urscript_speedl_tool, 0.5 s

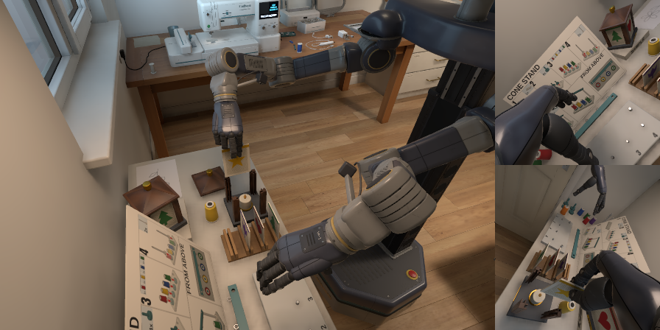R -44 499 615, 0 100 -6, 13 -6 -99, 0, tips 14 38 125, 24 50 126, 6 53 124, -10 43 56, -22 42 51. L 76 497 263, 0 100 0, 100 0 4, 96, tips 15 12 123, 21 -106 124, 4 -106 125, -12 -107 122, -28 -104 102. Camera 728, -2 67 75, 100 2 0

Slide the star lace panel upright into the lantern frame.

speedl(in_tool([0.016, -0.054, 0.024, 0.00, 0.03, -0.37]), a=5) # right
rq_move(254) # right
set_thumb([0.000, 0.000, 0.000]) # right
set_index([0.000, 0.000, 0.000]) # right
set_middle([0.000, 0.000, 0.000]) # right
set_ring([0.000, 0.000, 0.000]) # right
set_little([0.000, 0.000, 0.000]) # right
speedl(in_tool([0.000, 0.000, 0.000, 0.00, 0.00, 0.00]), a=5) # left
rq_move(0) # left
set_thumb([0.000, 0.000, 0.000]) # left
set_index([0.000, 0.000, 0.000]) # left
set_middle([0.000, 0.000, 0.000]) # left
set_ring([0.000, 0.000, 0.000]) # left
set_little([0.000, 0.000, 0.000]) # left
